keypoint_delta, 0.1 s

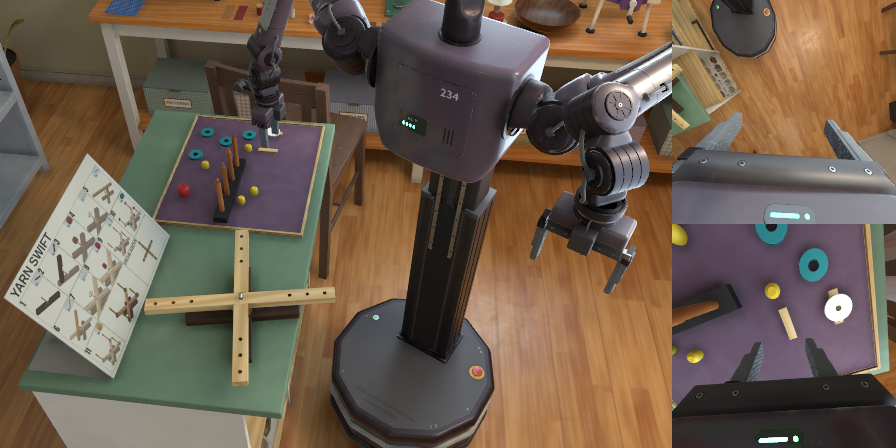R -173 1190 1481, 0 100 0, 38 0 93, 56. L 380 793 669, 0 100 0, 83 0 -56, 110. Base. Camera 2084, 1 72 69, 100 -1 0

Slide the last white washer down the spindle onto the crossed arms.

R498502550498499500504499498 L500500500 B500500500
